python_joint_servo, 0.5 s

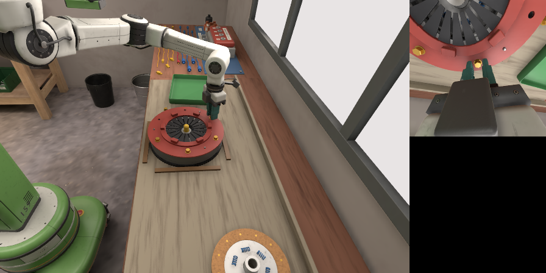R joints -66 79 97 80 -81 -81 134, 817 204 115, 0 0 -100, -51 86 0, 23. Torso joints 546. Base. Camera 750 -564 696, 4 73 -68, 100 0 6
arm.servo_j([-1.153, 1.383, 1.698, 1.398, -1.406, -1.416, 2.338])
arm.gripper.move(0.023)
torso.move(0.546)
base.move(0.000, 0.000, 0.000)

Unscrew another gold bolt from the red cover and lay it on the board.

arm.servo_j([-1.154, 1.381, 1.697, 1.400, -1.404, -1.417, 2.318])
arm.gripper.move(0.008)
